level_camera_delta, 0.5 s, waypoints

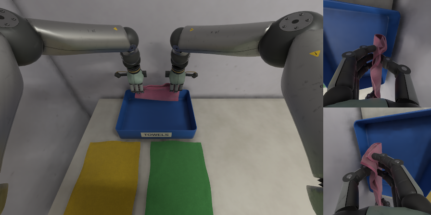R 75 474 568, 0 96 26, 0 26 -96, 5, tips 0 -14 144, 23 -3 145, 0 9 146, -23 1 145. L -125 474 568, 0 96 26, 0 -26 96, 8, tips 0 10 142, 23 -11 145, 0 -15 147, -23 -11 145. Base. Head 0 48. Camera 665, 0 75 67, 100 0 0

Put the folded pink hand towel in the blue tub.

R500559526508500501495t500511495i500496498m500492497r500498499 L500559526507500500492t500493497i500502499m500507498r500503499
